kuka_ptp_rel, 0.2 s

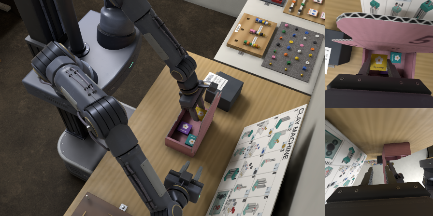R joints 19 69 -19 48 55 94 47, 591 -243 896, -2 90 -43, -100 -2 -1, 34. L joints -60 67 -45 95 32 26 8, 516 -25 878, 34 0 -94, 1 -100 0, 45. Torso joints 542. Base. Camera 704 -685 1896, -26 50 -83, 89 46 0

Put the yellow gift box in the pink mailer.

R: PTP_REL {A1 0.16, A2 0.67, A3 0.22, A4 -1.30, A5 0.28, A6 0.19, A7 1.00}
L: GRIP(41.8)
